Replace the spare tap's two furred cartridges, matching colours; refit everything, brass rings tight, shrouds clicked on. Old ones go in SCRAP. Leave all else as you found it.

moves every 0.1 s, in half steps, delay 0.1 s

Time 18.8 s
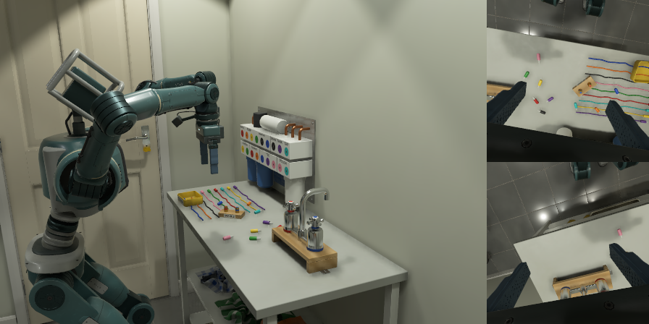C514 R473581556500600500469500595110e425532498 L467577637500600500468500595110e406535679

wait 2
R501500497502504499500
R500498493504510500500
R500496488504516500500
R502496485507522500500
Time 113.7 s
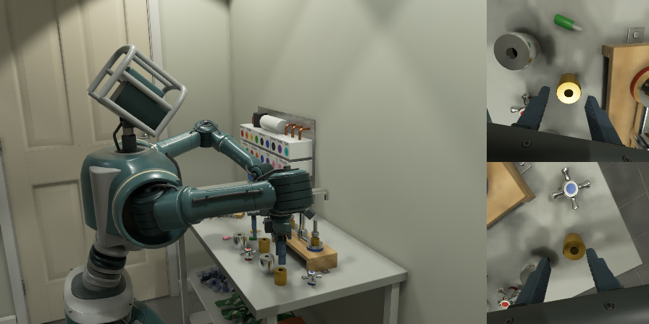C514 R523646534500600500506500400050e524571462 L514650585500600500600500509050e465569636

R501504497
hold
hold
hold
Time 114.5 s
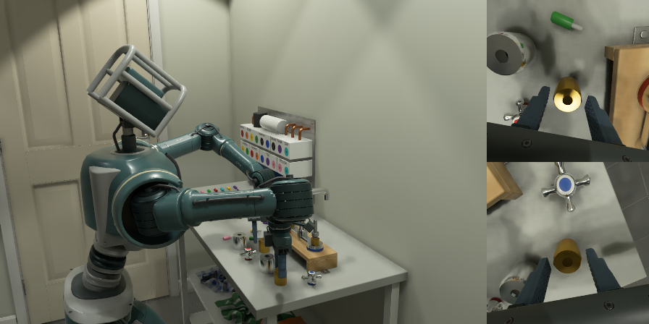C514 R523655532500600500509500400050e524574461 L514656586500600500600500509050e466572636

R498528501 L500528500
L500510500
R500500500
R500500500500500500460 L500500500500500500460
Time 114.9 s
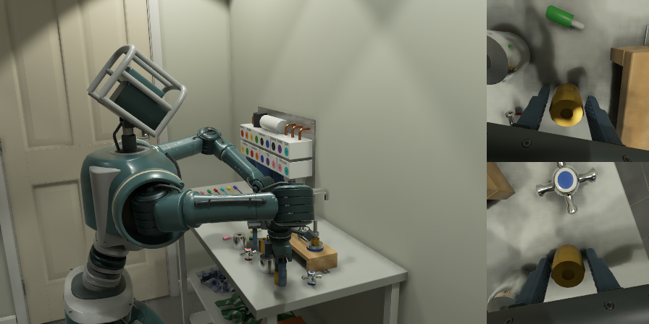C514 R523660533500600500509500400050e525578463 L514661585500600500600500509050e467576635

R500500500500500500460 L500500500500500500460
R500500500500500500460 L500500500500500500460
L500500500500500500461
hold
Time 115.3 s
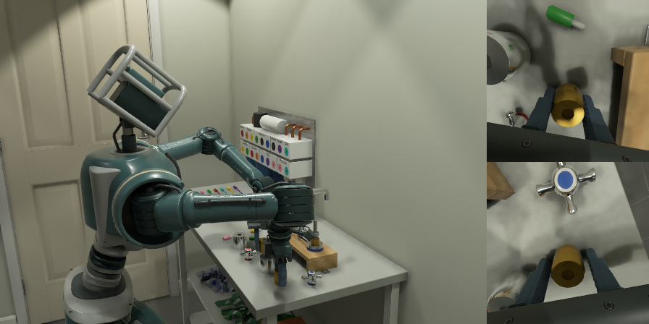C514 R523660533500600500509500400047e525578463 L514661585500600500600500509037e467576635

R500500500500500500460
R500500500500500500490
R500500500500500500490
R500494500500500500490 L500494500500498500500
R501466502500498500500e497476495 L500472500500496500500
R505430504500496500500 L500442500500494500500
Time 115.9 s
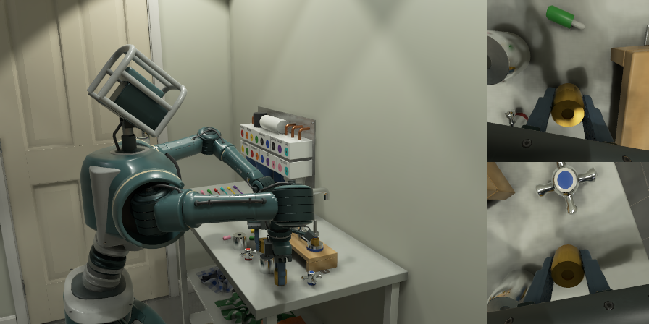C514 R523660533500600500509500400036e525578463 L514661586500600500600500509037e467576635

R512404511500494500500 L503416501500494500500
R520394521500494500500 L507404503500492500500
R533394534500494500500 L517400508500490500500
R544402544500492500500 L526404515500488500500
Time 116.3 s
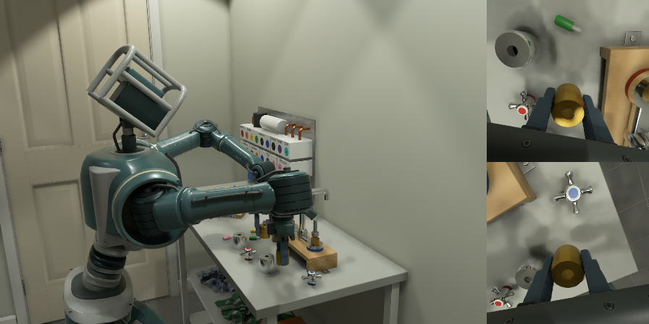C514 R525642535500600500512500401036e523569462 L515646586500600500599500514037e464568636

R555416555500492500500 L539410521498488501500
R565430563500492500500 L552420527500490500500
R572450571500494500500 L563436534500490500500
R577464575499494498500e499494593 L571454538500490500500
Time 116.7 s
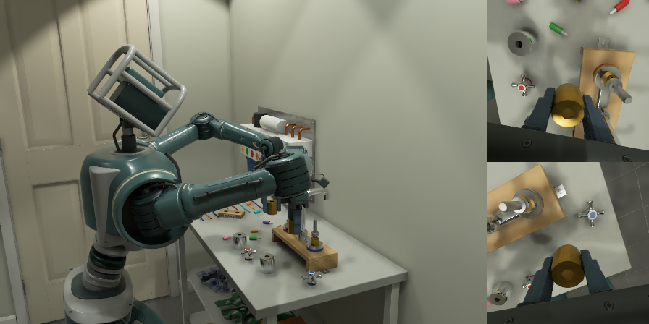C514 R536624546499600500518500402036e523563472 L523627590500600500598500522037e463561635

R570486567499494498500e496502588 L567480536499492498500
R555502555 L556500529501494497500
R532508529502498499500 L532506518
R514504510
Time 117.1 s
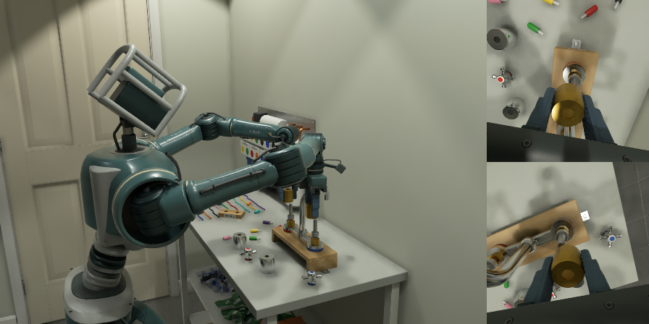C514 R550620559499600499522500402036e523564490 L536622597500600499596500528037e468562629

L500498500500500500500
hold
hold
R500526500 L500526500
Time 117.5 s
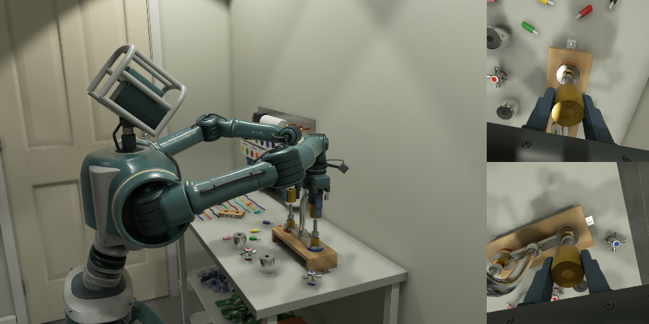C514 R552621561500600500523500403036e523564492 L538622598500600500596500529037e469562628

R498552501 L499554498
R500570500 L500570500
R500566500499498498500 L500566500500498500500
R499550498500484500500 L500550500500484500500
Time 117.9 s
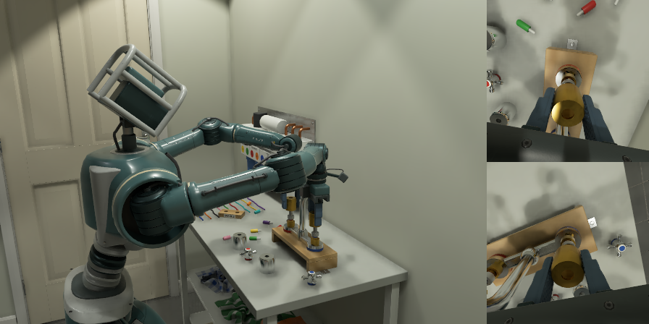C514 R552630561500600500522500403036e524569492 L538631598500600500596500528037e470567629

R500532500500472500500 L500532500500472500500
R500522500500466500500 L500522500500464500500
R498520501500464500500 L500522500500464500500
R498522501500462500500 L500522500500464500500
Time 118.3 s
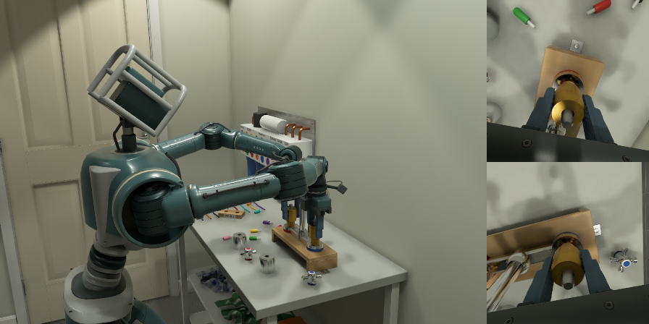C514 R552638561500600500538500407036e525573492 L538639598500600500590500544037e471570629

R500520500500466500500 L500518500500466500500e504500495
R500512500500478500500 L500512500500478500500
L500504500500492500500
hold
